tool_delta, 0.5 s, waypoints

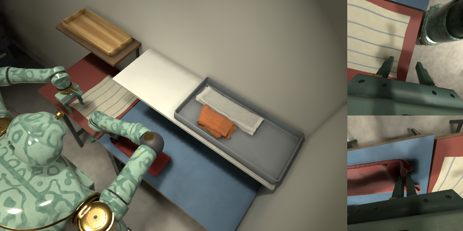R -228 1148 606, 21 96 20, -82 7 57, 8. L -437 1080 723, 11 99 -11, -62 -1 -78, 60. Base. Camera 1960, 4 84 54, 100 -5 0

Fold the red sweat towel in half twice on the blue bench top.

R486431454481500506492 L500500500 B500500500
